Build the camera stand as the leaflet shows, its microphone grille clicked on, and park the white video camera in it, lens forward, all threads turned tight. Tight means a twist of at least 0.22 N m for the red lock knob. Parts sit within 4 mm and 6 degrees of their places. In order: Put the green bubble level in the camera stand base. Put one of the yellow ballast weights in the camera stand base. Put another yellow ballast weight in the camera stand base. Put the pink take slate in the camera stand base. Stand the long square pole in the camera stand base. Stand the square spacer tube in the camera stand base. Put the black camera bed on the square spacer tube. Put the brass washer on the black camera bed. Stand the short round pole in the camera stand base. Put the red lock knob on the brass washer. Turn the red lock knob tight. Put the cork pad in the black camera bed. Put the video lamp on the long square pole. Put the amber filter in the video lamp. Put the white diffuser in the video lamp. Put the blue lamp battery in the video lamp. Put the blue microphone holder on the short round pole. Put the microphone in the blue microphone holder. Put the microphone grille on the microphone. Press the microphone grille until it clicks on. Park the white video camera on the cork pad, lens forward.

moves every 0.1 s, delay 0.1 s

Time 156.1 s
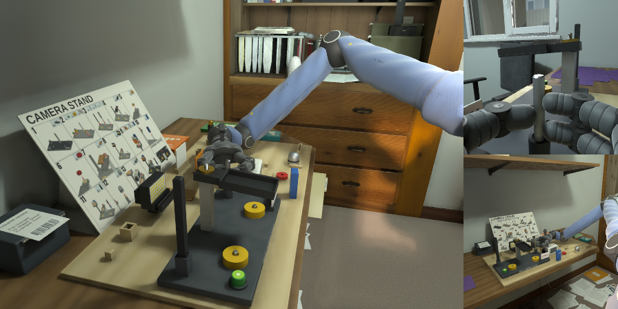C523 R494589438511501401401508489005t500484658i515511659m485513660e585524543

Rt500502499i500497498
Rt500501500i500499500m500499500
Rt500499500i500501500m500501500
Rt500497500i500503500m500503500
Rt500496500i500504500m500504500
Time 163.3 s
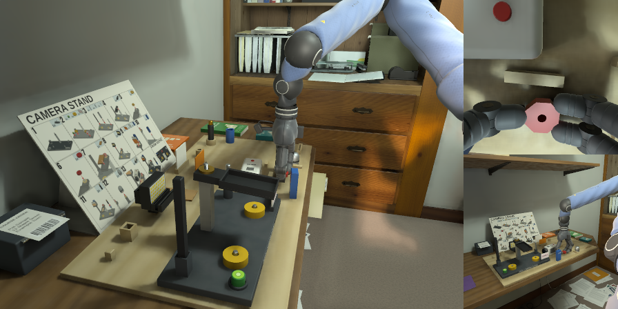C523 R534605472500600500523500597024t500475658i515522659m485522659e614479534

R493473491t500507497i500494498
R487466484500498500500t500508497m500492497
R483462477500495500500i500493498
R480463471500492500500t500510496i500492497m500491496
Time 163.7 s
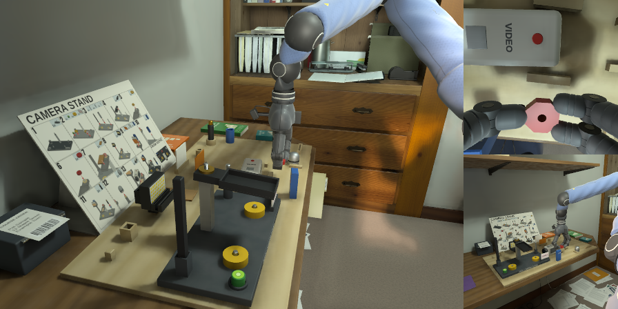C523 R529592467500600501521499598023t500475658i515521659m485522660e613475531

R477466468500489500500t500511496m500490496
R476469466500486500500t500511495i500491496
R476472464499483500500
R476474462499481500500m500489495
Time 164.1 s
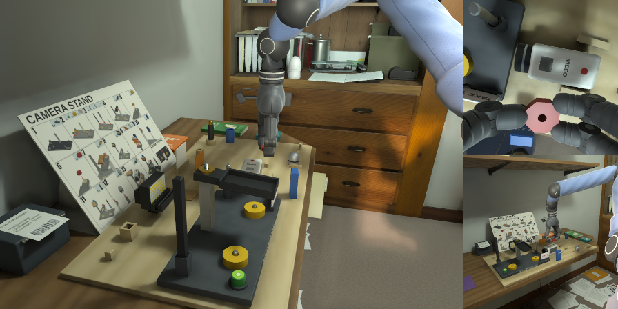C523 R519578453500600501503499600023t500476658i515521660m485521660e603468522

R476476462500480500500
R475477462500479500500
R474479461499478500500
R474481461499478500500
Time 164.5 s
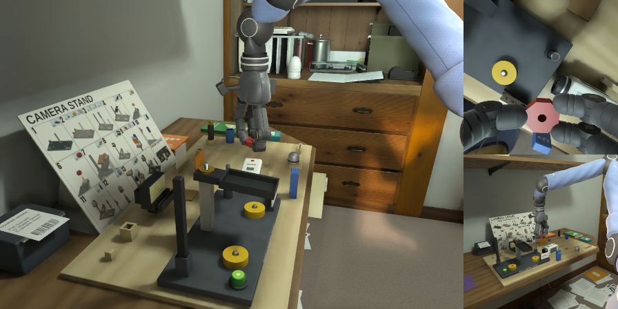C523 R508568436501600502472498596022t500476658i515521660m485521660e590459509

R474482461499478501500
R473484460499479501500e472492470
R472487461499480501500e467500474
R472493464499482500500e469500473
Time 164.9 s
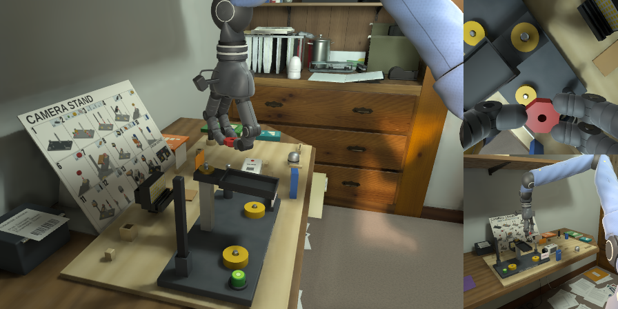C523 R496561418500600502442499582022t500476658i515521660m485521659e578451492

R475498467499484500500
R482503476499489501500
R489505486499494501500
R496503495499497501500
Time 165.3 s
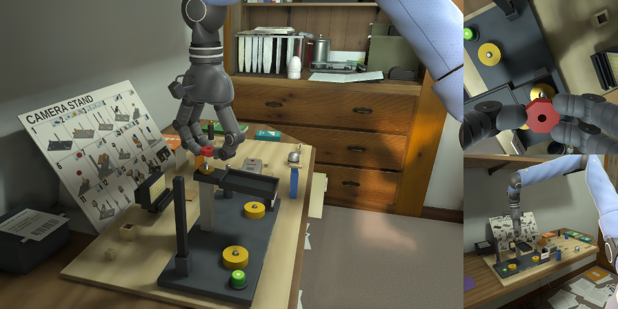C523 R485562406501600502427500568022t500476658i515521660m485521659e567449478

Rt500507497i500494497m500492496
Ri500494498m500492497
hold
hold
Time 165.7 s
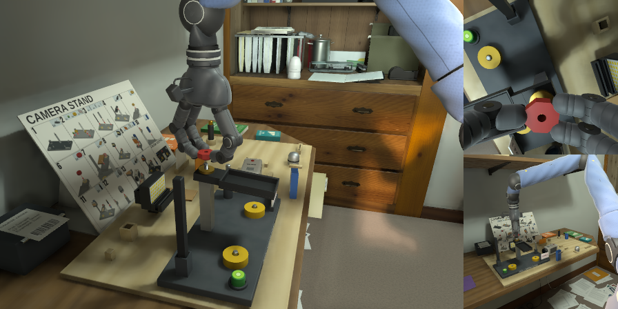C523 R485563405500600501425500567023t500475658i515521660m485521660e566450477

R500501500501500500500e492506500
R500503500502500499500e488509500
R501504500e488510502
R501503500e490510505
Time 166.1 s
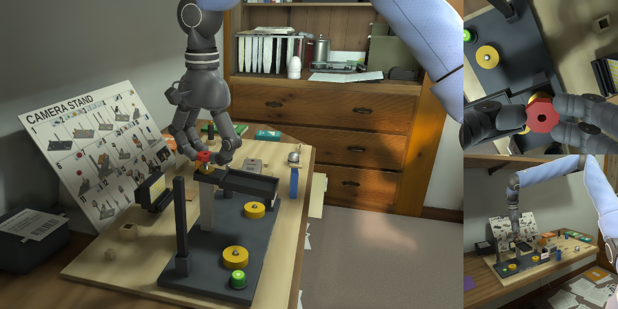C523 R484564405501600502425499567023t500475658i515521660m485521660e564451478

R502501500e493508504
R502502500
R501503500
R501504500
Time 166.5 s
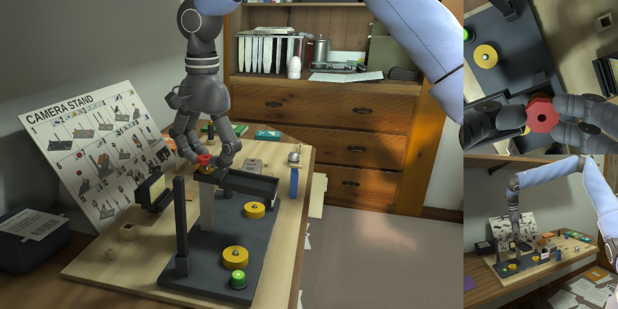C523 R484566405501600502425499567023t500475658i515521660m485521660e562454479

R501503500
R501502499500503500500
R501500499500516500500t500508497m500492496
R501500499500530500500t500510496i500494497m500491496e495506502
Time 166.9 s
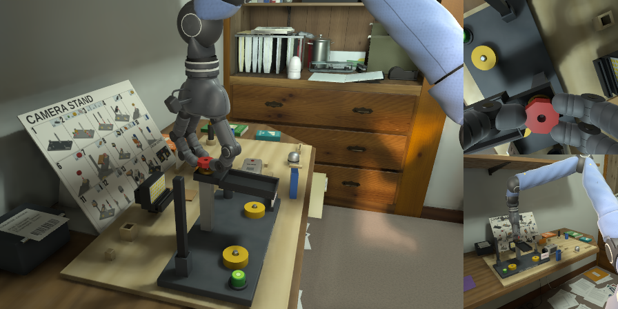C523 R484567405501600503429499570023t500475658i515520660m485521659e561455479

R501500499500541500500t500511495i500493496m500490495
R501500499500548500500i500492496
R500500500500549500500
R500500500500549500500i500492497
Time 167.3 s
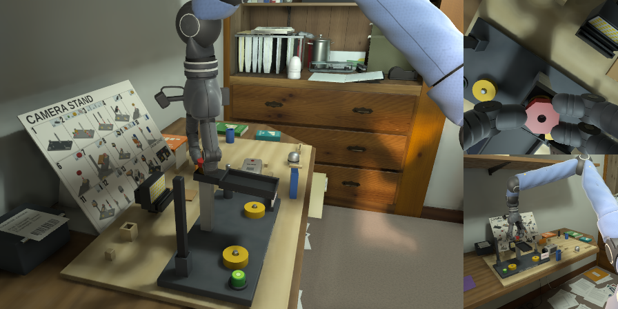C523 R484567405502600501484499599022t500475658i515520659m485521659e559458482

R501500500500548500500
R501500500500549500500
R500499500500548500500
R501499500500548500500
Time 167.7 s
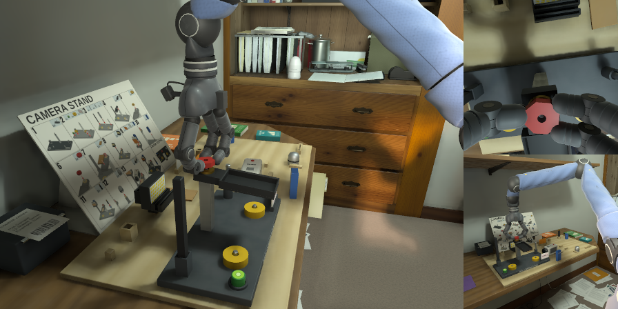C523 R484567405502600500554499584022t500476658i515520659m485521659e557463486

R501500500500548500500
R501500500500548500500e492516510
R501500500500549500500
R501500500500548500500
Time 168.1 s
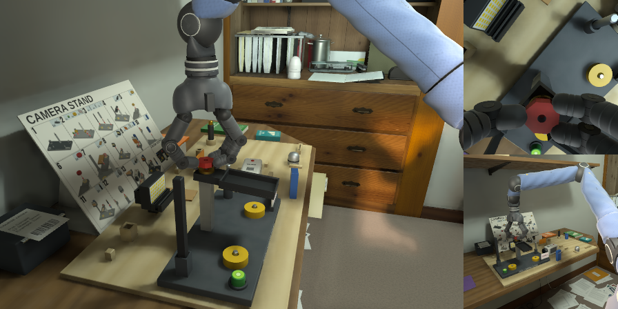C523 R484567405501600498596500528022t500476658i515520659m485521659e555468490

R501500500500546500500e498505503
R501500500500544500500
R501499500500543500500e501498499
R501500500500543500500e504494497
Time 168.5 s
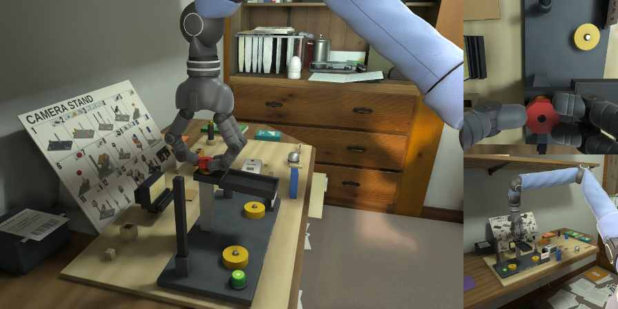C523 R484567405499600498592500461022t500476658i515520659m485521659e554470492

R502500500500543500500
R502499500500543500500
R502500500500544500500
R502500500500544500500e499498498
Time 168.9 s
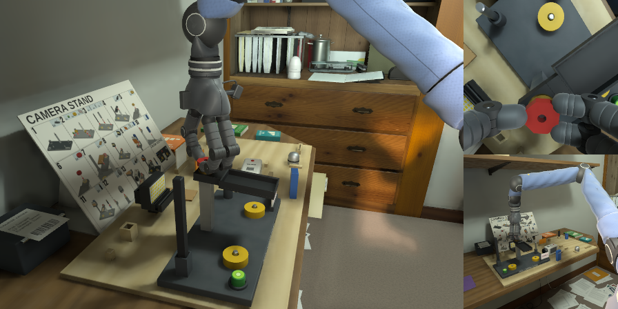C523 R484567406498600499550500413022t500476658i515520659m485521659e555469491

R502499499500544500500e502493495
R502499499500544500500
R502500500500545500500
R502500500500545500500
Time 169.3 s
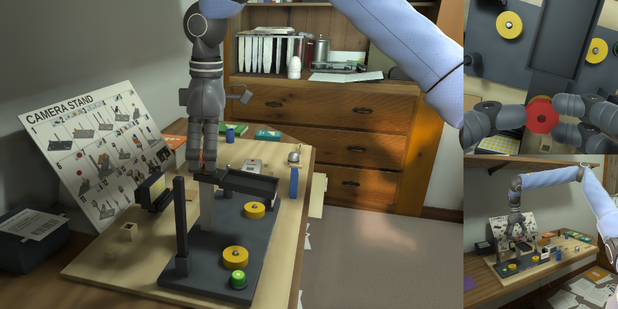C523 R484567406498600500485500401022t500475658i515520659m485521659e555468490

R502499499500544500500e500495494
R501500499500545500500e502492493
R502499499500548500500
R501500499500547500500
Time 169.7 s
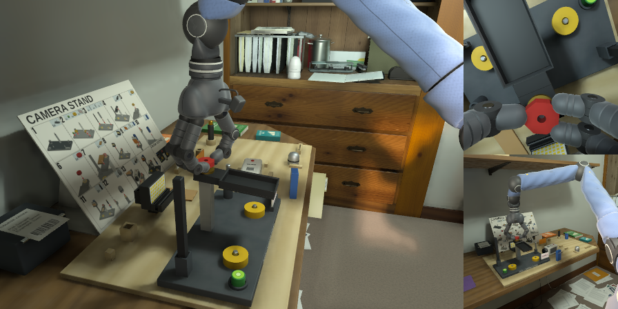C523 R484567405498600502426500433022t500475658i515520659m485521659e555466488

R501500499500547500500
R501499499500543500500
R501500499500525500500
R502500499500508500500
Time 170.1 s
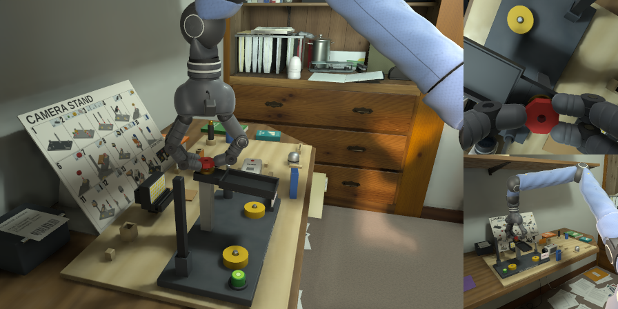C523 R484568405500600503400500492022t500475658i515520659m485521658e553468488

hold
hold
Rt500508497i500495498m500492497e500498498
Rt500502499i500498499m500498499e503494496
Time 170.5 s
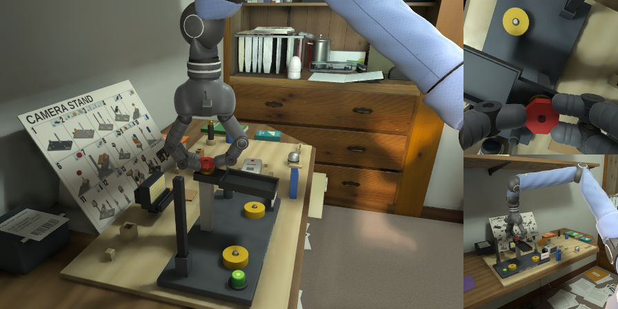C523 R484568405500600502400500495022t500475658i515520659m485521658e553469488

R501498499t500499500i500501500m500501500e504492495
R501498499500497500500t500498500i500502500m500502500
R502498500500484500500t500497500i500503500m500503500e499502502
R502498500500469501500t500496500i500505500m500504500
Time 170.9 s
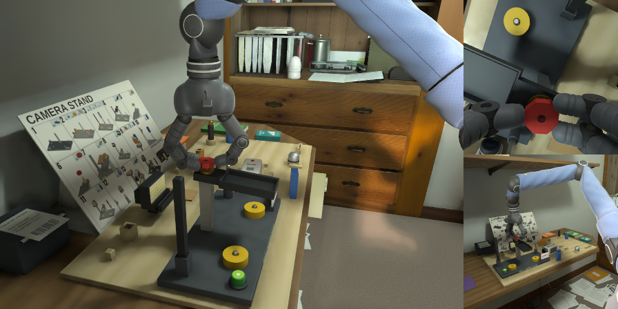C523 R484567405500600502400500491026t500473658i515522659m485523659e555465487

R501498500500459501500t500496500i500507500m500505501
R502498500500454500500t500498500m500505501
R501498500500452500500i500503501m500503501
R501498500500453500500
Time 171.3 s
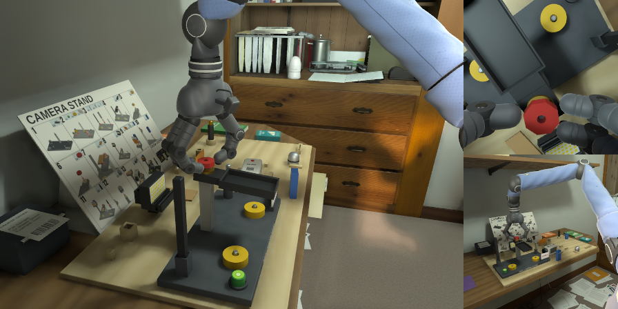C523 R484567405499600502426500433036t500469658i515528659m485528660e556464487

R501498500500453500500
R501498500500453501500
R501498500500452501500
R501498500500452500500
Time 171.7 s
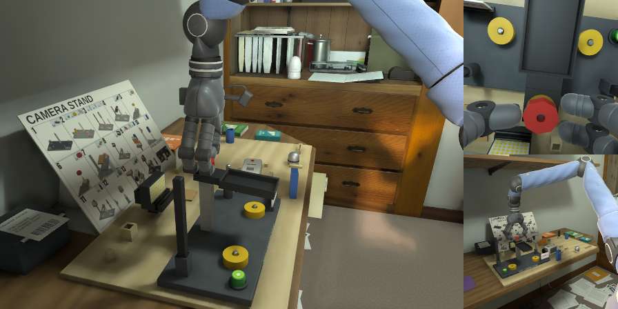C523 R484567405498600500488500401037t500469658i515529660m485529660e559460486

R501498500500453500500
R501499500500453500500
R501498500500452500500
R501498499500453501500
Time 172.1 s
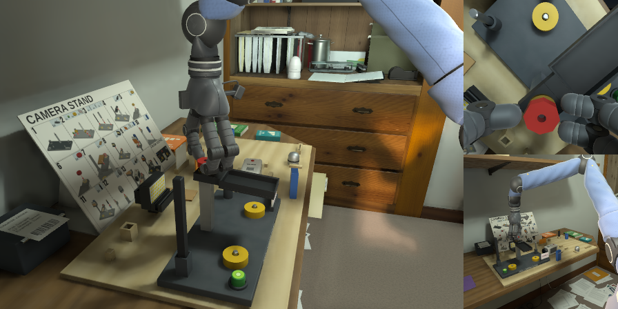C523 R484567406499600499557500418037t500469658i515529660m485529660e562456484

R501498499500453501500
R501498500500452500500
R501498499500452500500
R501499500500453500500
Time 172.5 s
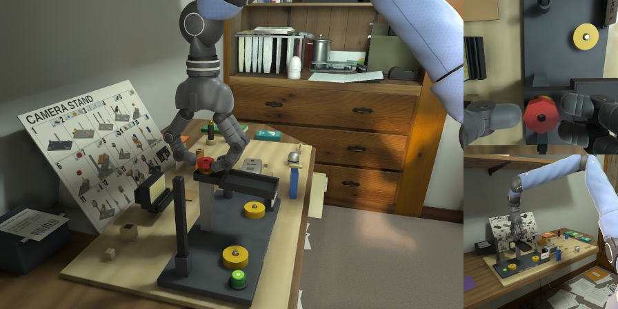C523 R484567405500600498597499476037t500469658i515529660m485529660e565451480

R501498500500453500500
R501498499500452500500
R502498499499451501500
R502498499499450501500
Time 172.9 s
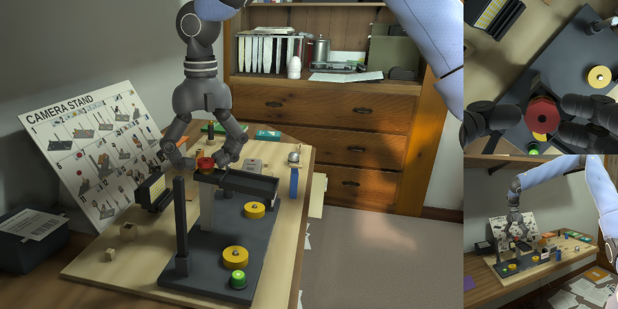C523 R484567405502600499588499547037t500469658i515529660m485529660e568446473

R502498500500450500500
R501498499500451500500
R501499499500452500500e501495489
R502499500500453500500e497501498
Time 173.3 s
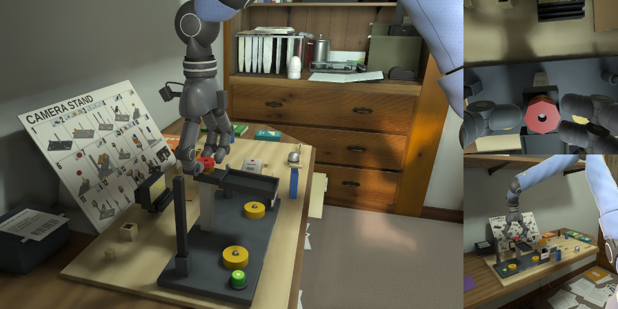C523 R484567405503600500532499595037t500469658i515529660m485529660e572440465

R502499500500453500500e496502500
R502498500500452500500e496502500
R502498499500453500500e497502500
R502498499500453500500e497502501
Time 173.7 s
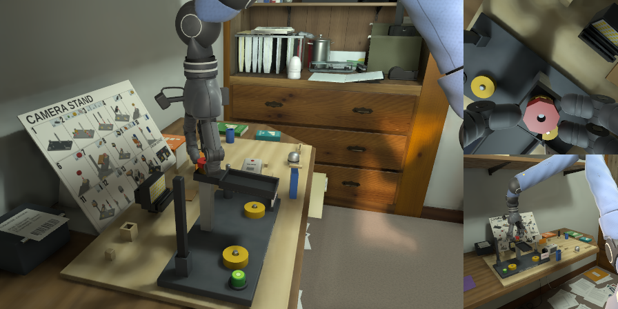C523 R484567405502600502461499592037t500469658i515529660m485529660e571439464

R502498500500462500500e497502501
R501499500500481500500
hold
hold
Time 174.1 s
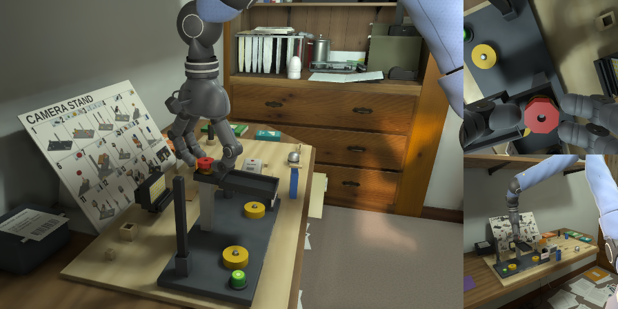C523 R484567405501600503425499566037t500469658i515529660m485529660e572439464

hold
R502498500500499500500t500506500i500495500m500495500e496505505
R502498500500498500500e494507508
Rt500505500i500495500m500495500
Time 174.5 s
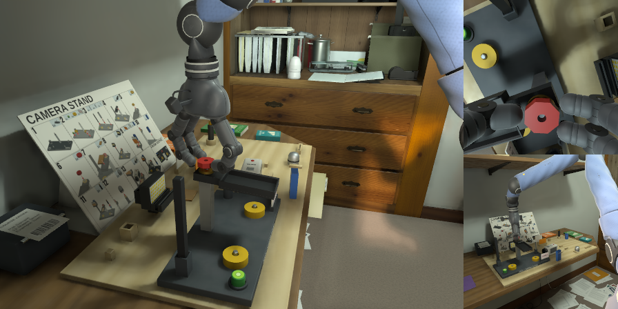C523 R484567405502600503425499566032t500472658i515527660m485527660e571440464

Rt500498500i500495500m500495500
Ri500495500m500495500
Rt500498500i500499500m500500501
Rt500504498i500497498m500497498
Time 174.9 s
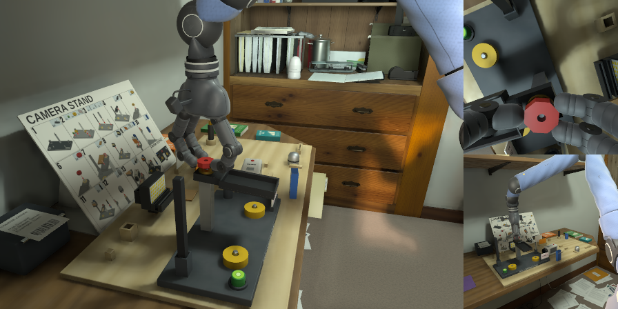C523 R484567405501600503424499565027t500472658i515522661m485522660e571440465

R502499499500502500500t500509496i500494496m500494496e495505505
R502498499500515501500m500494497e490512513
R501498499500529501500t500507497i500493497m500494497
R501498499500539500500i500494498
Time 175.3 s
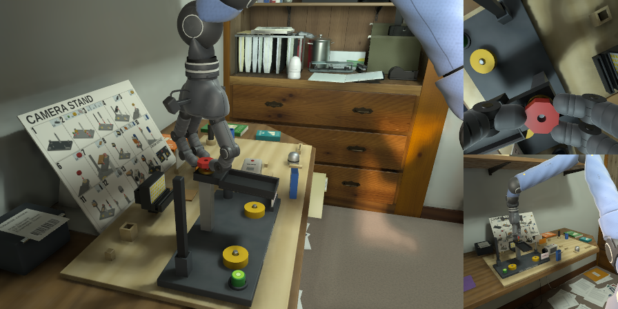C523 R484568405501600502435499576024t500475657i515521659m485521659e569443468

R501497499500546500500t500507497i500493497
R501498499500549500500t500508496m500493497
R501498500500549500500t500509496i500492496m500492497
R501498500500549500500t500511496i500489496m500490497
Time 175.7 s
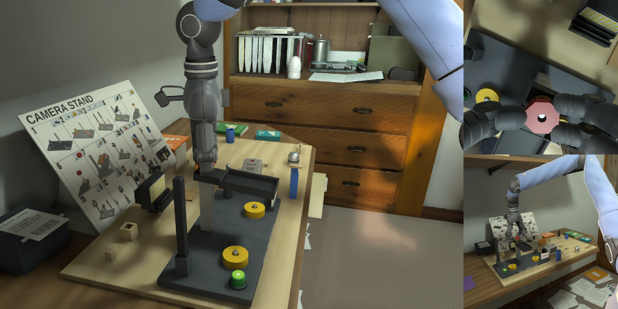C523 R484568405502600501500499600023t500475657i515521659m485521659e565448474

R501498500500548500500i500490496
R501498500500548500500e489518514
R501498500500548500500
R501498500500547500500
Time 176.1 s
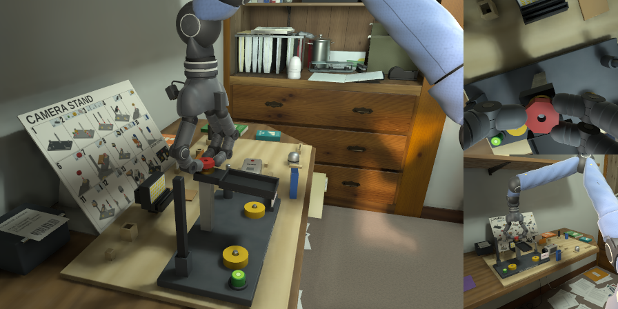C523 R484568405502600499567500574022t500475658i515520660m485521660e562455481

R501498500500545500500
R502498500500545500500e496507505
R502498500500543500500
R502498500500544500500
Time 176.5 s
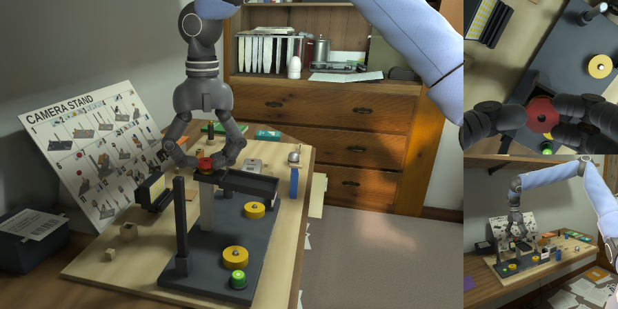C523 R484567405500600498599500514022t500475658i515520660m485521660e560460485

R502498500500546500500
R502498500500547500500
R502498500500547500500
R502498500500548500500
